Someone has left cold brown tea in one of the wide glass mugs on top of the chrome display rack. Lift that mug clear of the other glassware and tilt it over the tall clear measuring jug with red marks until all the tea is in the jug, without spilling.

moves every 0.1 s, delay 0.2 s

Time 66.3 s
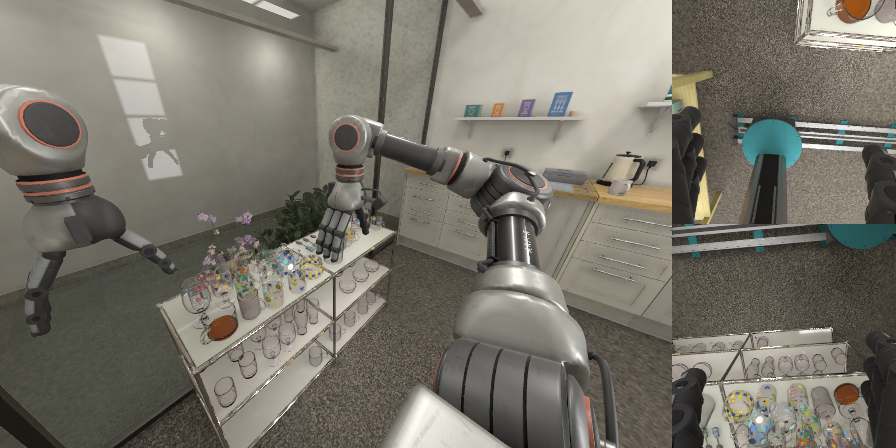C525 R509565368500600500433500426126t500425645i523574647m500574647r477574647e587534354 L414559318500600500567500574126t500576645i523426647m500426647r477426647e394521240

hold
B500497503
B500488512
B500477525
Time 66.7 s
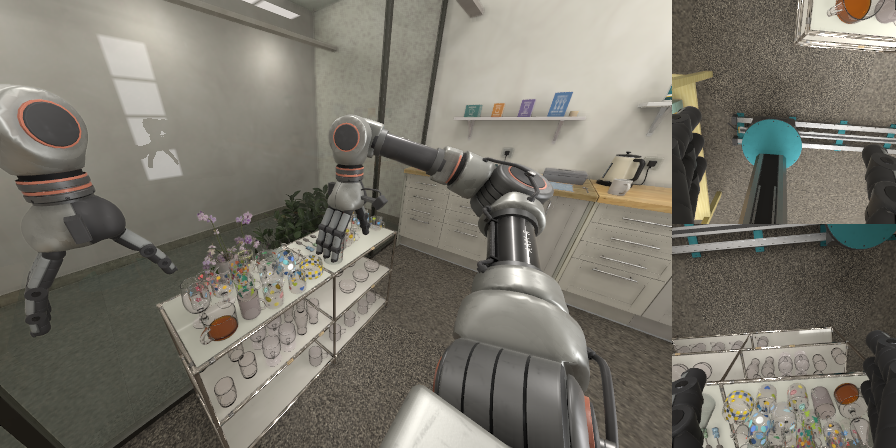C525 R509565368500600500433500426126t500425645i523574647m500574647r477574647e587534354 L414559318500600500567500574126t500576645i523426647m500426647r477426647e394521240

B499465537
B498455546
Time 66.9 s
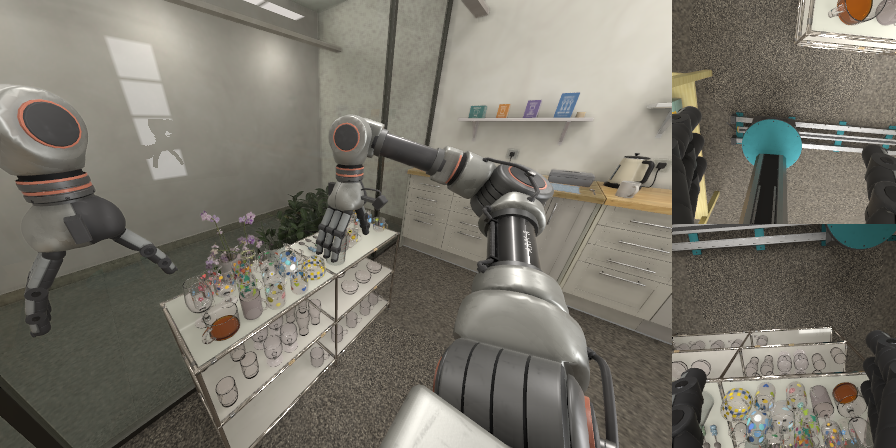C525 R509565368500600501433500426126t500425645i523574647m500574647r477574647e588534353 L414559318500600500567500574126t500576645i523426647m500426647r477426647e394521241

B497447554
B494442560
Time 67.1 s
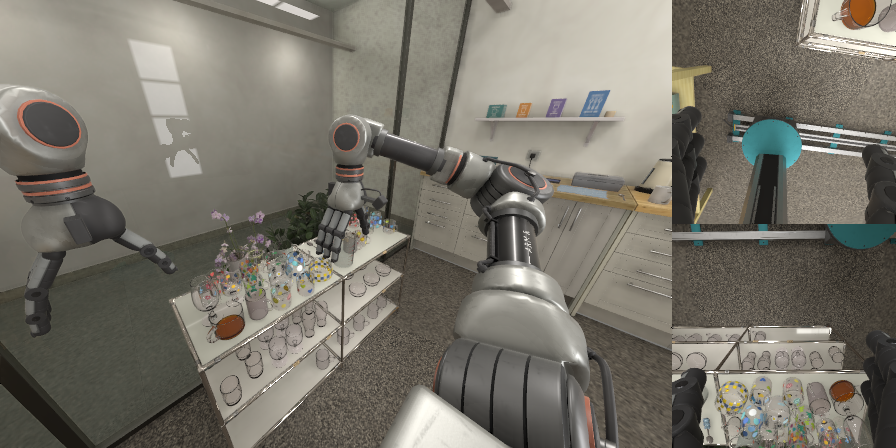C525 R509565368500600500433500426126t500425645i523574647m500574647r477574647e588533351 L414559318500600500567500574126t500576645i523426647m500426647r477426647e393521241

B490438564
B487437565
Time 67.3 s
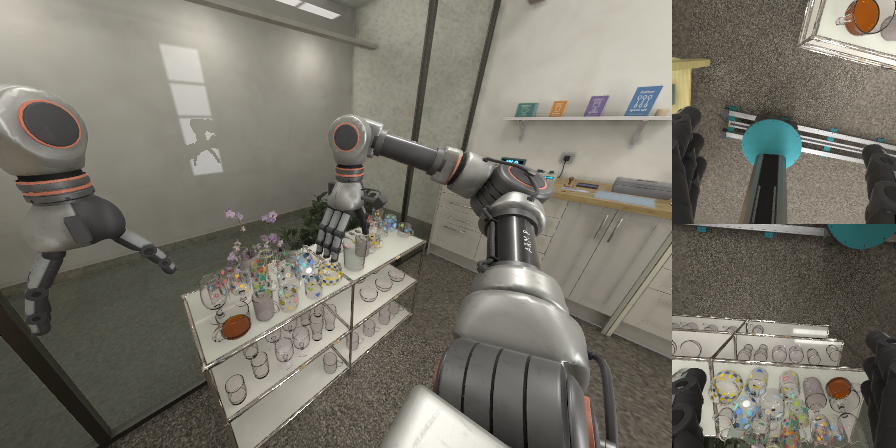C525 R509565368500600500433500426126t500425645i523574647m500574647r477574647e587533350 L414559318500600500567500574126t500576645i523426647m500426647r477426647e392521241

B485439564
B483444561
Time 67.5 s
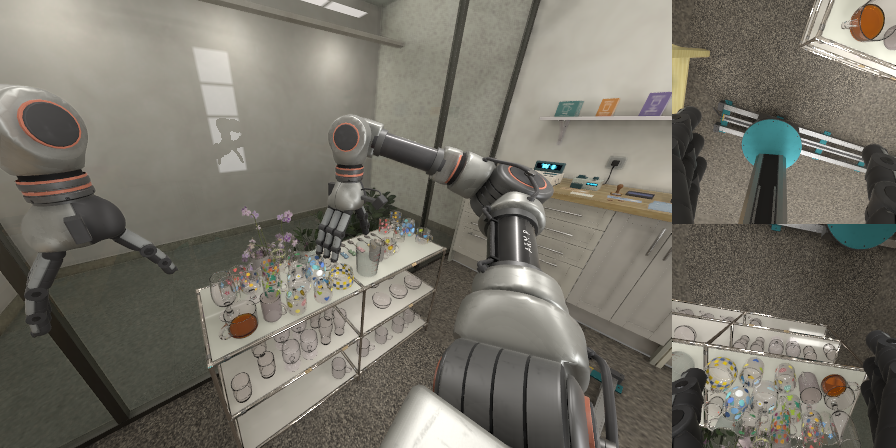C525 R509565368500600500433500426126t500425645i523574647m500574647r477574647e587533350 L414559318500600500567500574126t500576645i523426647m500426647r477426647e392521241

B482451555
B483459547
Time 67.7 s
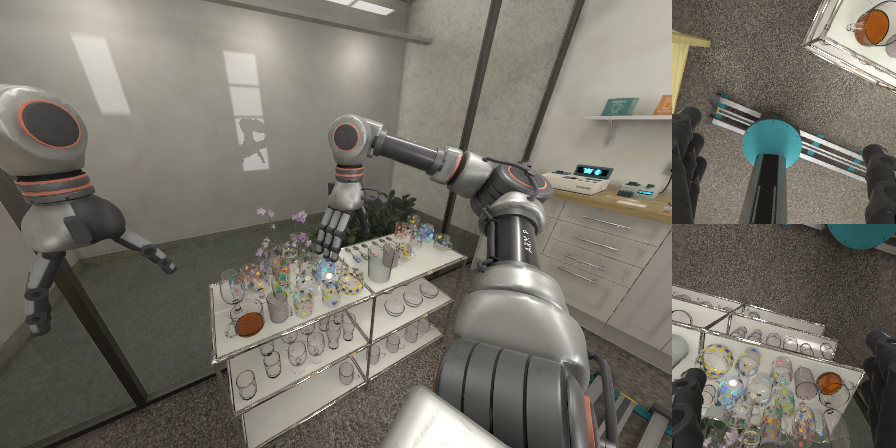C525 R509565368500600500433500426126t500425645i523574647m500574647r477574647e586533351 L414559318500600500567500574126t500576645i523426647m500426647r477426647e391521241

B485468538
B488477527
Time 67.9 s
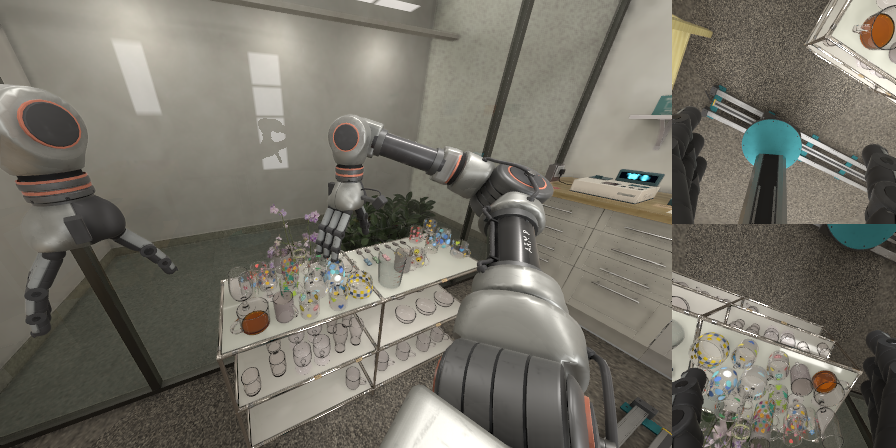C525 R509565368500600500433500426126t500425645i523574647m500574647r477574647e586533352 L414559318500600500567500574126t500576645i523426647m500426647r477426647e392521241

B493488515
hold
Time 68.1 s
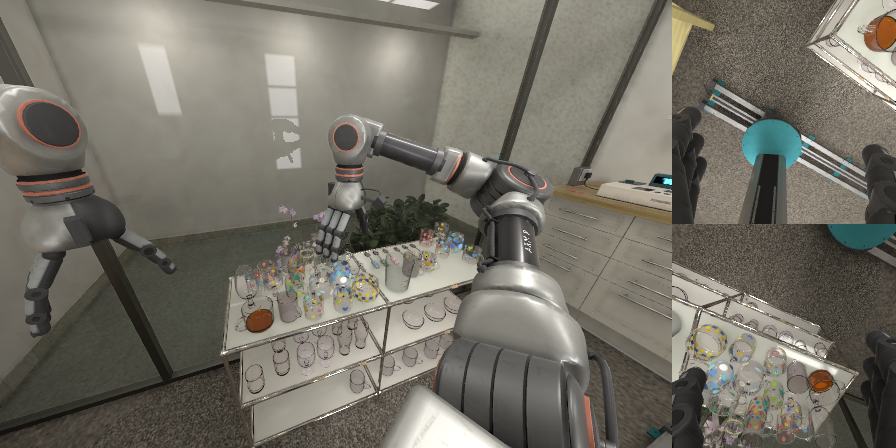C525 R509565368500600500433500426126t500425645i523574647m500574647r477574647e586533353 L414559318500600500567500574126t500576645i523426647m500426647r477426647e392521241

hold
hold
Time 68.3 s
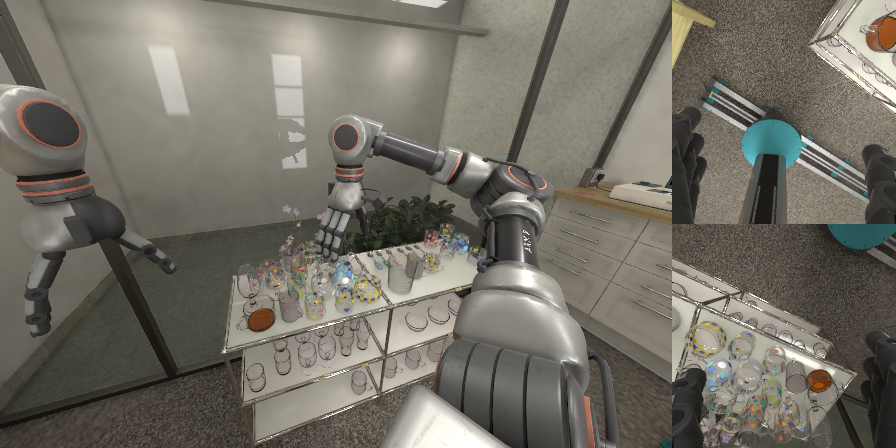C525 R509565368500600500433500426126t500425645i523574647m500574647r477574647e586533354 L414559318500600500567500574126t500576645i523426647m500426647r477426647e393521240

hold
hold
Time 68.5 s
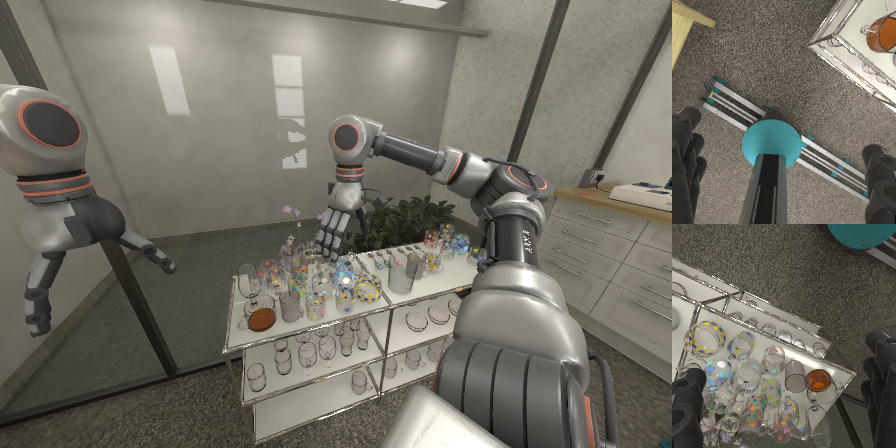C525 R509565368500600500433500426126t500425645i523574647m500574647r477574647e587534355 L414559318500600500567500574126t500576645i523426647m500426647r477426647e395521240

hold
hold
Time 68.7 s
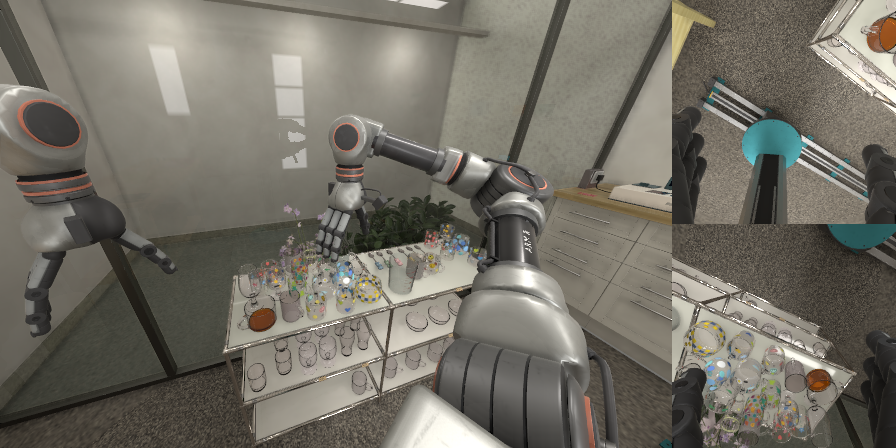C525 R509565368500600500433500426126t500425645i523574647m500574647r477574647e587534354 L414559318500600500567500574126t500576645i523426647m500426647r477426647e394521240

hold
R496502500500498499500t500501500i500499500m500499500r500499500
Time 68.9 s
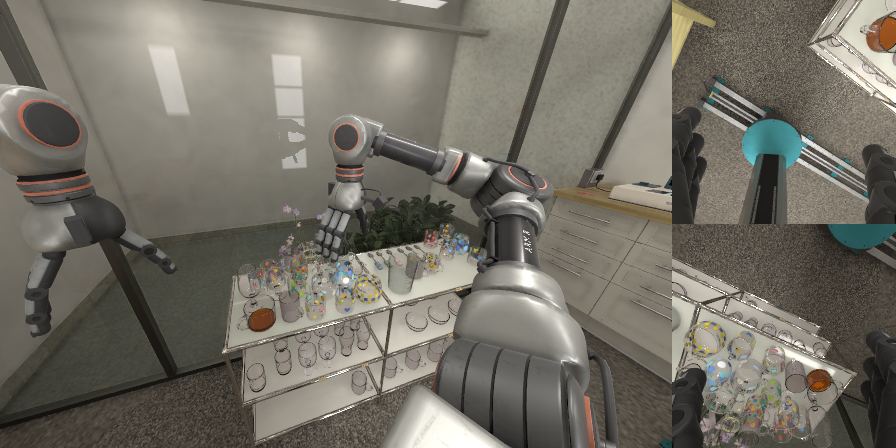C525 R509565368500600500433500426126t500425645i523574647m500574647r477574647e586534354 L414559318500600500567500574126t500576645i523426647m500426647r477426647e394521240

R491505500500496498500t500505502i500497501m500497501r500497501e490495504
R483510499501493496500t500502500i500499500m500499500r500499500e481494508
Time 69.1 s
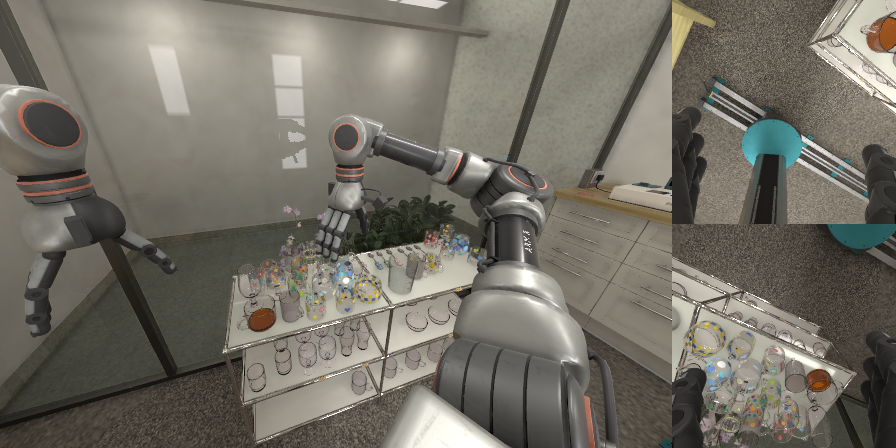C525 R508565368500600500434500425126t500425645i523573647m500573647r477573647e586533354 L414559318500600500567500574126t500576645i523426647m500426647r477426647e394521240

R475514498501490494500t500500499e472490510
R469517498501487492500e464486511
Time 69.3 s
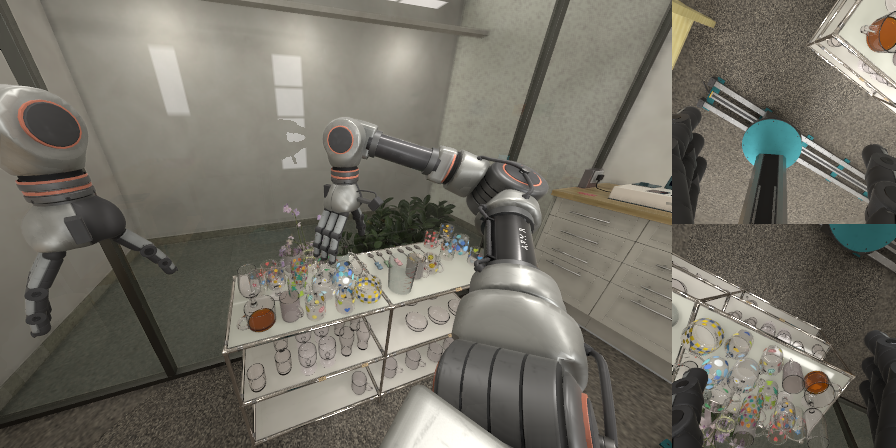C525 R506567368502600500436502423126t500427646i523572647m500572647r477572647e584533355 L414559318500600500567500574126t500576645i523426647m500426647r477426647e394521240

R465519498501486491500e458482509
R464520498501485491500t500499500
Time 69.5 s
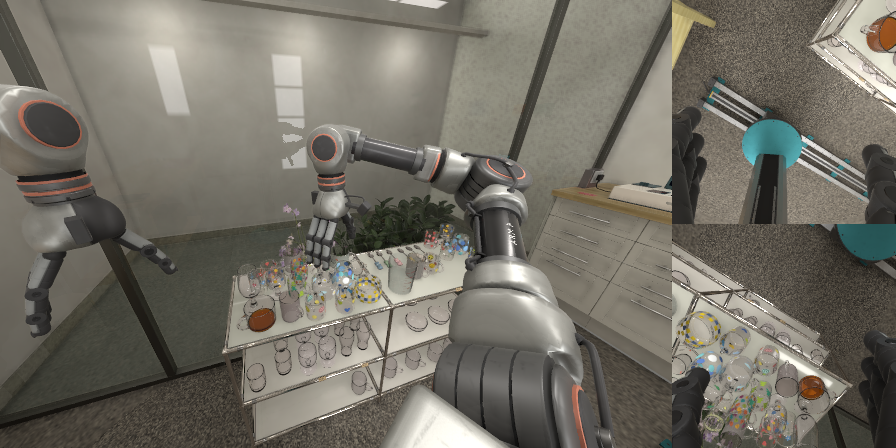C525 R500570368508600502444506418126t500427645i523572647m500572647r477572647e578530357 L414559318500600500567500574126t500576645i523426647m500426647r477426647e394521240

R464520499501485492500
R465520499501485492500
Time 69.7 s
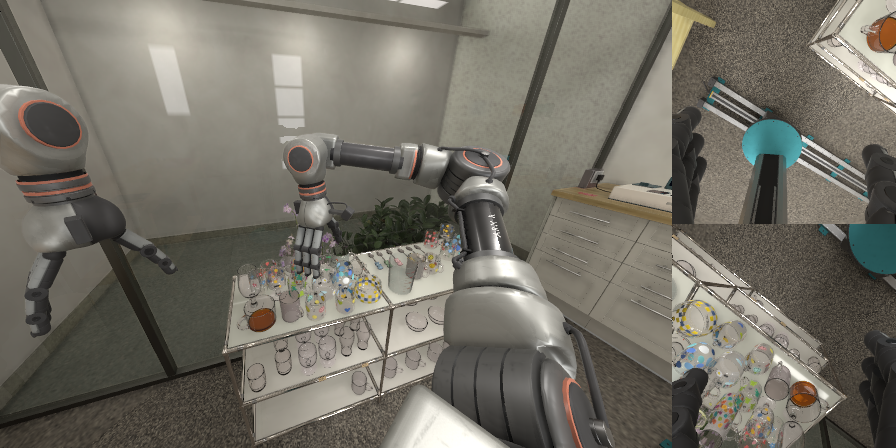C525 R493574367515599504454510412126t500426645i523572647m500572647r477572647e569526360 L414559318500600500567500574126t500576645i523426647m500426647r477426647e394520240

R465521499502485492500
R465521499502485491500
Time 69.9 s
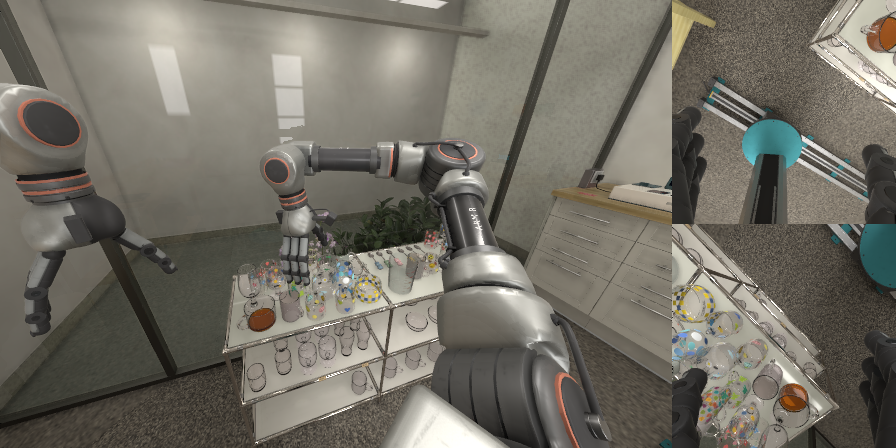C525 R485579367521598506465513407126t500426645i523572647m500572647r477572647e558523361 L414559318500600500567500574126t500576645i523426647m500426647r477426647e394521240

R465521499502485491500
R465522499501485492500
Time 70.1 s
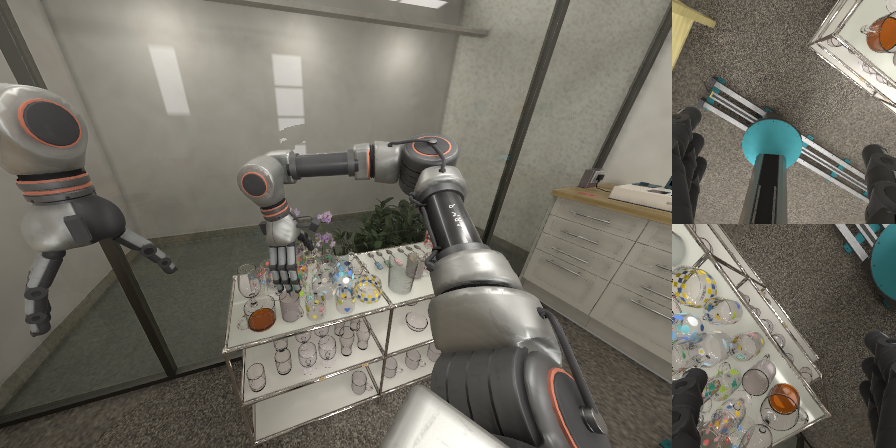C525 R477583367527596510477517404126t500426645i523572647m500572647r477572647e547521362 L414559318500600500567500574126t500576645i523426647m500426647r477426647e394521240

R466522499501485492500
R467522500502485492500
